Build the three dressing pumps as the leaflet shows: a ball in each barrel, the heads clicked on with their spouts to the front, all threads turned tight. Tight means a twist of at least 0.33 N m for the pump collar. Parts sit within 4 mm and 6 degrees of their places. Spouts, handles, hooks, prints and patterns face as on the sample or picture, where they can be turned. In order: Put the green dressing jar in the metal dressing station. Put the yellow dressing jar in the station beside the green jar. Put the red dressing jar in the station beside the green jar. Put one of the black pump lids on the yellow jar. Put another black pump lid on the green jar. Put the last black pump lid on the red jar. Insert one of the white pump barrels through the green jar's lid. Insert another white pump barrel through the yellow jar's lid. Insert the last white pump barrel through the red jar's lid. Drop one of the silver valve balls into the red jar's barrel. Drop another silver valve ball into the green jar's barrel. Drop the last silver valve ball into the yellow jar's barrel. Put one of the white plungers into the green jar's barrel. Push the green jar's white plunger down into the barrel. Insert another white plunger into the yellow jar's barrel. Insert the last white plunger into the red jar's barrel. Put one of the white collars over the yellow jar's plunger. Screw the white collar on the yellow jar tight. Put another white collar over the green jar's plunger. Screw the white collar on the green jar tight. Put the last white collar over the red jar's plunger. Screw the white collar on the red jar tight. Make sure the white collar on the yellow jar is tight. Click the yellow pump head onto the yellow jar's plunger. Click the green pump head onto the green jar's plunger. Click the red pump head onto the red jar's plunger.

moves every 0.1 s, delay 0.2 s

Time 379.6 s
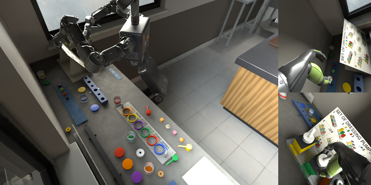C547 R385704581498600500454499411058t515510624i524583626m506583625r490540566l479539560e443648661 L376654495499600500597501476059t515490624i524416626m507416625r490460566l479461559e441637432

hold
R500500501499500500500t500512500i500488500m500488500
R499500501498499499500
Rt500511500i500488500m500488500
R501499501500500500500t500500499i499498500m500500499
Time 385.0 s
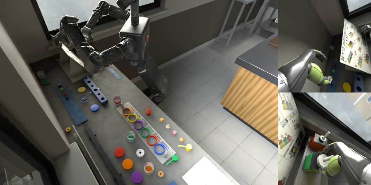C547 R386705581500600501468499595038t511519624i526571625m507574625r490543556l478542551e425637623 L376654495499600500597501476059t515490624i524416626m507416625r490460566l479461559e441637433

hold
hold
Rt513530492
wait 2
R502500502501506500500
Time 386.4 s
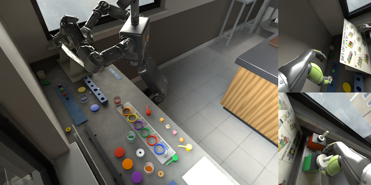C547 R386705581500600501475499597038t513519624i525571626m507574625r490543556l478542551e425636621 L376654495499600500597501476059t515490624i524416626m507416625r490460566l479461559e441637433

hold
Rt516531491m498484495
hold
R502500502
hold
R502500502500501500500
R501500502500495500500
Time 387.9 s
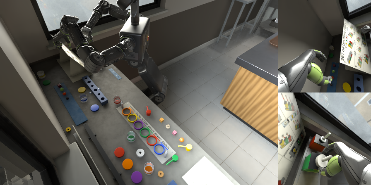C547 R385705581500600502465498594048t514514625i525576626m506578625r490543556l478542551e426636622 L376654495499600500597501476059t515490624i524416626m507416625r490460566l479461559e441637433

Rt501500500r500499504l500499503
Rt501502500r500500504l500500503
Rr500500502l500500502
R502498501t500501500r500500502
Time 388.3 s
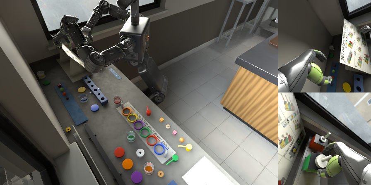C547 R386705581500600502465498594060t515509625i524584626m506583625r490541563l478540557e426636622 L376654495499600500597501476059t515490624i524416626m507416625r490460566l479461559e441637433

R502492501r500500502
R501484501l501500501
R501474501r500499501
R502465502e509474498
R502462502e513467495
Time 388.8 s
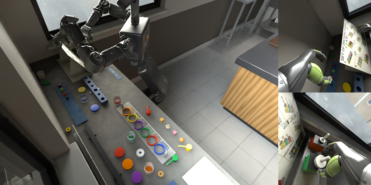C547 R386702581500600502465498594059t515509625i524584626m506583625r490541565l478539559e426634622 L376654495499600500597501476059t515490624i524416626m507416625r490460566l479461559e441637433

R502463501e512474496
R502471501e508485498
R501479501e506487497
R500490502e504491497
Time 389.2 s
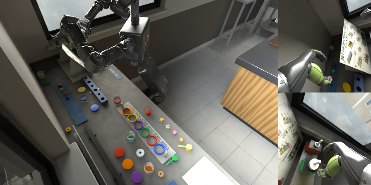C547 R386687581500600502465498594059t515509625i524584626m506583625r490540566l479539559e431623622 L376654495499600500597501476059t515490624i524416626m507416625r490460566l479461559e441637432

R501496501
hold
hold
R501499501
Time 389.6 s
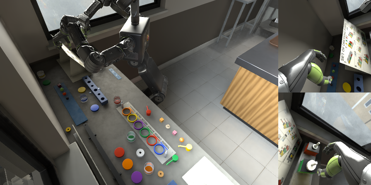C547 R386681581500600502465498594059t515509625i524584626m506583625r490540566l479539559e433619621 L376654495499600500597501476059t515490624i524416626m507416625r490460566l479461559e441637433

B499502504
B498505512
B497509520
B495513528
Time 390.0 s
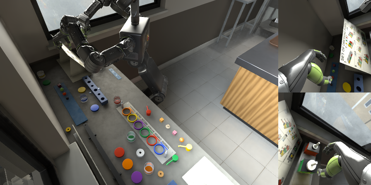C547 R386681581500600502465498593059t515509625i524584626m506583625r490540566l479539559e433619620 L376654495499600500597501477059t515490624i524416626m507416625r490460566l479461559e441637432

B493517536
B491520543
B490522550
B489525556
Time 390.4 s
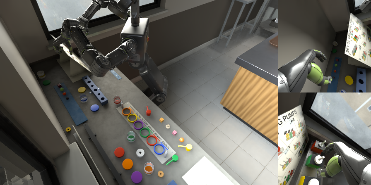C547 R384681566500600502457498590059t515509625i524584626m506583625r490540566l479539559e428619609 L382654479499600499599501485059t515490624i524416626m507416625r490460566l479461559e453637422

B488527562
B487529567
B486531572
B485534575
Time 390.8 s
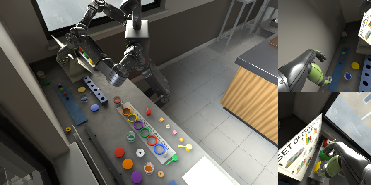C547 R386681535500600502442498582059t515509625i524584626m506583625r490540566l479539559e422619585 L399654449499600499600501501059t515490624i524416626m507416625r490460566l479461559e478637405

B484535578
B483535580
B483536582
B483536582
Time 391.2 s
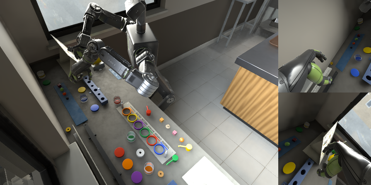C547 R397681495499600502425498567059t515509625i524584626m506583625r490540566l479539559e420619552 L428654414499600499597501524059t515490624i524416626m507416625r490460566l479461559e515637389

B483536581
B484535580
B484534578
B485533575
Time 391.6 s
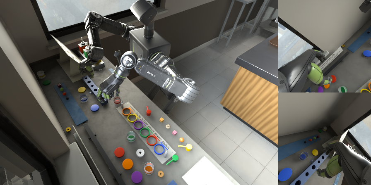C547 R419681455499600502411498546059t515509625i524584626m506583625r490540566l479539559e427618516 L470654384499600499588501548059t515490624i524416626m507416625r490460566l479461559e560637381

B486531571
B487529566
B487527561
B489525555
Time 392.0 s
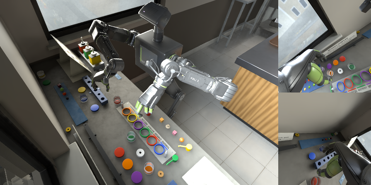C547 R447681423498600501403498524059t515509625i524584626m506583625r490540566l479539559e441619485 L513654366499600499575501567059t515490624i524416626m507416625r490460566l479461559e601637385

B491522549
B492519542
B493515535
B495512527
